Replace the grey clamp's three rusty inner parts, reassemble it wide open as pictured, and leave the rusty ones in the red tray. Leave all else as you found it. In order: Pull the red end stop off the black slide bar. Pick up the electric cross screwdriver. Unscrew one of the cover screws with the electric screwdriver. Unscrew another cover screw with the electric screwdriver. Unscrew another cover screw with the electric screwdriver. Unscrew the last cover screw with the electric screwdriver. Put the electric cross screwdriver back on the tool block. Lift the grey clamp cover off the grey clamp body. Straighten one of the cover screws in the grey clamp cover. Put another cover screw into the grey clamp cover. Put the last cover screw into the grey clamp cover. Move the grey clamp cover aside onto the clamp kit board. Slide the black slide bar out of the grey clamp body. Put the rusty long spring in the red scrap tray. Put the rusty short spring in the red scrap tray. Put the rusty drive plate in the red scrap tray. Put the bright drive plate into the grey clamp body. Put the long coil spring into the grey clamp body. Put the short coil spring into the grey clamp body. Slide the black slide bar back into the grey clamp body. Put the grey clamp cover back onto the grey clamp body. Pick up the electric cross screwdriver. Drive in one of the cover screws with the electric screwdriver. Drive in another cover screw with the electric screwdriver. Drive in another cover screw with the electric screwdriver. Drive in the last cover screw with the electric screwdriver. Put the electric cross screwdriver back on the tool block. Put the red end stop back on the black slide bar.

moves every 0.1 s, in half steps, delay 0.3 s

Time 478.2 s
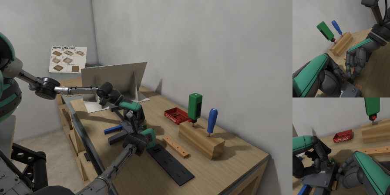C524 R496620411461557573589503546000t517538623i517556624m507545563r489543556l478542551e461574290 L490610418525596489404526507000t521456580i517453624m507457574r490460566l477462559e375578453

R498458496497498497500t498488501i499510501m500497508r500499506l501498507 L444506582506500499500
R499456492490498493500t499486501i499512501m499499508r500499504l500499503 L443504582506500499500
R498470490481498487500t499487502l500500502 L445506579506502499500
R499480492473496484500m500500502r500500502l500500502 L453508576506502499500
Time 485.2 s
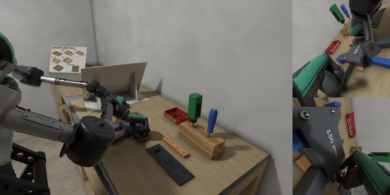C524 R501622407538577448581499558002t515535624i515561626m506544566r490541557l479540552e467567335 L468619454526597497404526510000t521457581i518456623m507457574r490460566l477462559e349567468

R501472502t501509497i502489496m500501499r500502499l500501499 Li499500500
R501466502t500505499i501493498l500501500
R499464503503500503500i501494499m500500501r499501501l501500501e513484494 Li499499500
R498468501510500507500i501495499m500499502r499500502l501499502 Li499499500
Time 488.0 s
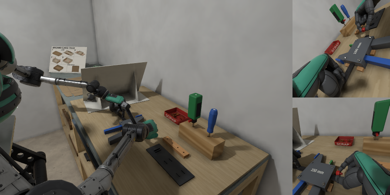C524 R497613409467570563585493552004t515534624i516561626m507544566r490541559l478540554e464568288 L468619454526596497404526510000t521456580i517450625m507457574r490460566l477462559e349567468

R495514509 Li500505498
Li501506498
Li501508497
Li501508497
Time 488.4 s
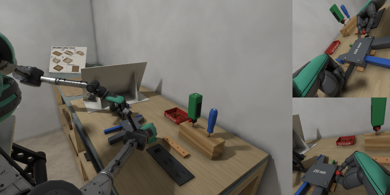C524 R496616411464563569585493552003t515535624i515561626m507544566r490541559l478540554e464569288 L468619454526596497404526510000t521456580i517451624m507457574r490460566l477462559e349567468

R498502501 Li501506498
R497508499 Li501506498
R499514498 Li501507497
R500516500 Li501508496
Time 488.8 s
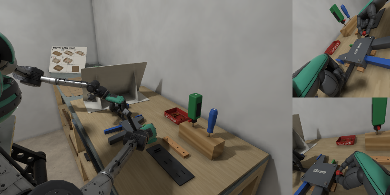C524 R496616411464563568585493552003t515535624i515561626m507544566r490541559l478540554e464569289 L468619454526596497404526510000t521456580i518454623m507457574r490460566l477462559e349567468

R500510500t500504499 Li501506497
R500506500t500501500i500498500
Rt500499500i500501500
R500502500t500499500i500502500
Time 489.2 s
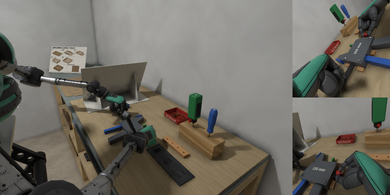C524 R496619411464563568585493552003t515535624i515561626m507544566r490541559l478540554e464570289 L468619454526596497404526510000t521456580i518459622m507457574r490460566l477462559e349567468

Rt500498500i500502500
Rt500498500i500503500
Rt500496500i500504500
Rm500500502r500500502l500500502
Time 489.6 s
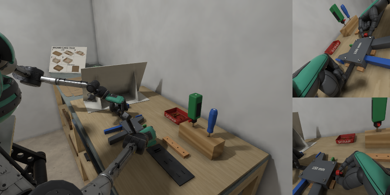C524 R496619411464563568585493552005t516533624i515563626m507544566r490541559l478540554e464570289 L468619454526596497404526510000t521456580i518459621m507457574r490460566l477462559e349567468

Ri500501499m500501503r500499504l501499504
Rt500498500m500501504r500499505
Rm500500502r500499503l501499503
Rm500500502r500500502
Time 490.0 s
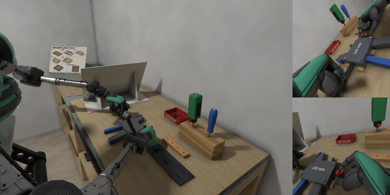C524 R496619411464563568585493552011t515529624i515567626m507544567r490541560l478540555e464570289 L468619454526597497404526510000t521456580i518459621m507457574r490460566l477462559e349567468

Rm500500502r500500502l500500501
Rl500500501
Rm499500502
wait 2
R497498503488500492500m500499501
R498494505476500485500
R498492505470502483500m500499501
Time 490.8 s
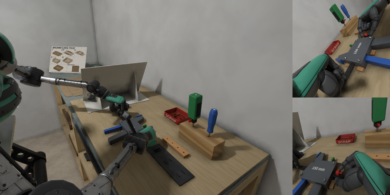C524 R496619411464563568585493552012t515528624i516566625m506544573r490540566l479539560e464570289 L468619454526597497404526510000t521456580i518459621m507457574r490460566l477462559e349567468

R498494505468502482500
R496496506468502482500
R499494507468502482500
R499494507468502482500
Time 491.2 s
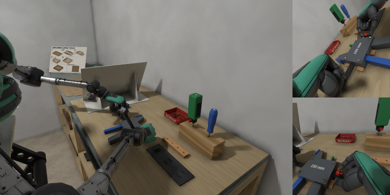C524 R496619411470575559585493553012t515528624i516566625m506543574r490540566l479539560e462573291 L468619454526597497404526510000t521456580i518459621m507457574r490460566l477462559e349567468

R497496508467502480500 Li500502499
R497496508467500480500
R495496509468500482500e515492544
R496498506468502482500
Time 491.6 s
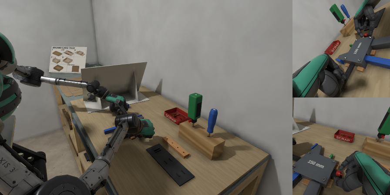C524 R496618411481590540585495553012t515528624i516566625m506543574r490540566l479539560e463574296 L468619454526597497404526510000t521456580i519459621m507457574r490460566l477462559e349567468

R496498506468502482500
R494500507468500482500
R495498509468500482500
R497498508468502482500
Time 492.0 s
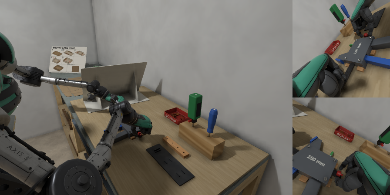C524 R495618412494598518585495553012t515528624i516566625m506543574r490540566l479539560e466573305 L468619454526597497404526510000t521456580i518459621m507457574r490460566l477462559e349567468

R497500508468502482500
R497502508468500482500
R497502508468500482500
R496502506468502482500 Li500501499
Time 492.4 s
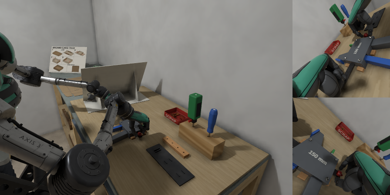C524 R495618412507600494585497553012t515528624i516566625m506543574r490540566l479539560e467572316 L468619454526597497404526510000t521456580i518459621m507457574r490460566l477462559e349567468

R494502507468502482500
R497502508468502482500e493486558
R497504508468500482500 Li500502499
R496504506468500482500
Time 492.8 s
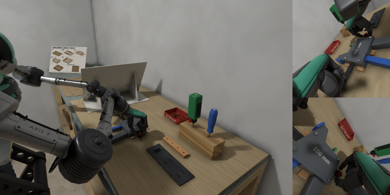C524 R495618412520594471585498553012t515528624i516566625m506543574r490540566l479539560e466571328 L468619454526597497404526510000t521456580i518459621m507457574r490460566l477462559e349567468

R496504506470500483500 Li500503499
R499502503482502488500 Li501504499
R501500502 Li501504498
R500500500499500498500
